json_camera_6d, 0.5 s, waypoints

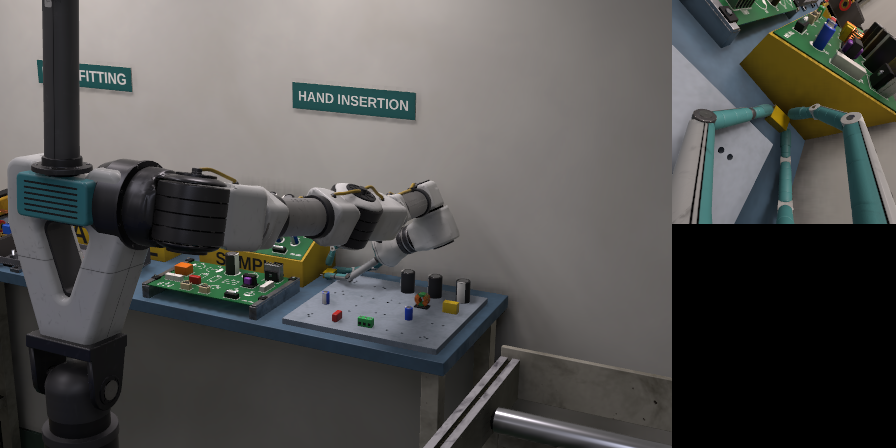R -9 99 2296, -76 31 58, 30 -62 73, 26, tips 0 -23 199, 11 6 197, -17 13 199. Base. Camera 1604, 0 -95 -30
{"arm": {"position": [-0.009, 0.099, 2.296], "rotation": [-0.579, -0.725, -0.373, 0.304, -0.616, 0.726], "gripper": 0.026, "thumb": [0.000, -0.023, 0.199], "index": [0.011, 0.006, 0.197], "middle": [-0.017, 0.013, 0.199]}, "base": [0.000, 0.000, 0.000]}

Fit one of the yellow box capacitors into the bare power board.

{"arm": {"position": [0.000, 0.066, 2.277], "rotation": [-0.579, -0.725, -0.373, 0.304, -0.616, 0.726], "gripper": 0.011, "thumb": [0.000, -0.017, 0.197], "index": [0.011, 0.006, 0.196], "middle": [-0.012, 0.004, 0.197]}, "base": [0.000, 0.000, 0.000]}
